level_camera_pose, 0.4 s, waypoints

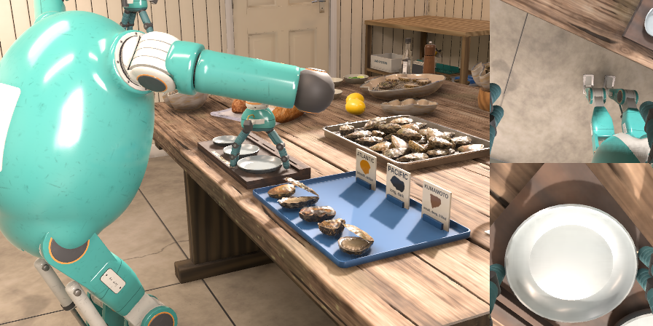R 20 491 1497, 0 100 0, -95 0 32, 126, tips 0 -73 146, 12 71 147, -12 71 147. L -327 201 1828, 0 100 0, 67 0 -74, 126, tips 0 75 145, 12 -74 147, -12 -74 147. Base. Camera 531, -1 31 95, 100 4 0
R505623624500600500405500532126t500500500i500500500m500500500 L418550707500600500567500426126t500500500i500500500m500500500 B500500500

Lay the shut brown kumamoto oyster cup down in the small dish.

R505617624500600500405500531122t500504500i500497500m500497500
